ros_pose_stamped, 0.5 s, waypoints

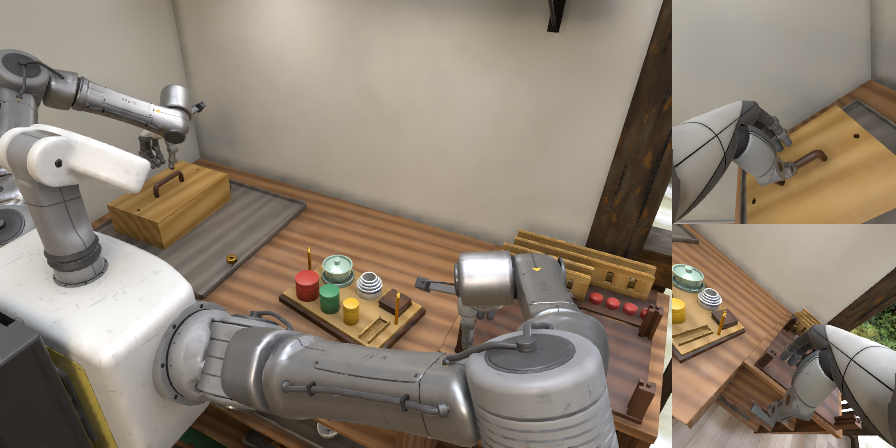R 447 -441 176, 0 0 -100, 100 9 0, 70, tips 12 8 134, 25 94 136, 6 94 135, -11 94 131. L 649 497 178, 5 2 -100, 1 -100 -2, 25, tips 15 -30 135, 25 -71 135, 6 -72 135, -11 -72 131. Base. Camera -247 -572 866, 71 41 -57, 49 -87 -2
right_pose: {position: {x: 0.4466, y: -0.4412, z: 0.1763}, orientation: {x: 0.673, y: 0.739, z: 0.001, w: 0.001}}
right_gripper: {position: 0.0697}
right_thumb: {thumb_x: 0.0116, thumb_y: 0.0079, thumb_z: 0.1339}
right_index: {index_x: 0.0247, index_y: 0.0941, index_z: 0.1357}
right_middle: {middle_x: 0.0064, middle_y: 0.0935, middle_z: 0.1353}
right_ring: {ring_x: -0.0113, ring_y: 0.0942, ring_z: 0.1313}
left_pose: {position: {x: 0.6492, y: 0.4969, z: 0.1781}, orientation: {x: -1.000, y: -0.007, z: -0.023, w: 0.011}}
left_gripper: {position: 0.0251}
left_thumb: {thumb_x: 0.0152, thumb_y: -0.0302, thumb_z: 0.1345}
left_index: {index_x: 0.0246, index_y: -0.0714, index_z: 0.1353}
left_middle: {middle_x: 0.0062, middle_y: -0.0716, middle_z: 0.1351}
left_ring: {ring_x: -0.0112, ring_y: -0.0724, ring_z: 0.1312}
base: {forward: 0.0000, left: 0.0000, turn_left: 0.000}

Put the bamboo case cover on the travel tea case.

right_pose: {position: {x: 0.4466, y: -0.4417, z: 0.1761}, orientation: {x: 0.673, y: 0.739, z: 0.001, w: 0.001}}
right_gripper: {position: 0.0698}
right_thumb: {thumb_x: 0.0114, thumb_y: 0.0074, thumb_z: 0.1338}
right_middle: {middle_x: 0.0065, middle_y: 0.0934, middle_z: 0.1353}
right_ring: {ring_x: -0.0113, ring_y: 0.0944, ring_z: 0.1313}
left_pose: {position: {x: 0.6492, y: 0.4967, z: 0.1201}, orientation: {x: -1.000, y: -0.007, z: -0.025, w: 0.013}}
left_gripper: {position: 0.0258}
left_thumb: {thumb_x: 0.0154, thumb_y: -0.0298, thumb_z: 0.1348}
left_index: {index_x: 0.0247, index_y: -0.0719, index_z: 0.1355}
left_middle: {middle_x: 0.0063, middle_y: -0.0720, middle_z: 0.1353}
left_ring: {ring_x: -0.0112, ring_y: -0.0727, ring_z: 0.1312}
base: {forward: -0.0002, left: 0.0001, turn_left: 0.000}
